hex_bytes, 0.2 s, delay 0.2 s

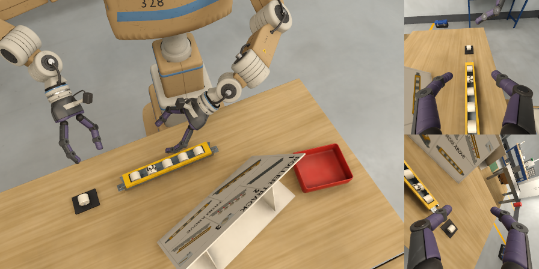R -329 757 359, 36 60 -72, -29 -66 -70, 76, tips 0 -47 146, 0 45 147. L -138 813 430, -78 56 -30, -37 -1 93, 75, tips 0 47 146, 0 -45 147. Base. Camera 1024, -3 88 47, 100 4 0

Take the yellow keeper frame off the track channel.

8047FC8048008008006558008008008008008008027FF7FF800800800665800800800800800800800800800
